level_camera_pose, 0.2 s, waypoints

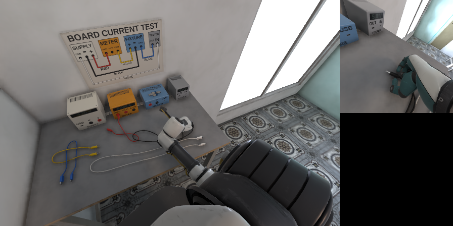R 51 681 487, -20 95 25, 78 0 63, 12, tips 18 28 107, 18 66 108, 6 43 74, -10 40 66, -21 39 59. Base. Head -40 49. Camera 685, 0 75 66, 100 0 0
R513670372480595525578500563012t500500500i500500500m500500500r500500500l500500500 B500500500 E500500

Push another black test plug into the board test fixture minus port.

R513673372480595525578500563012m500500499l501500500
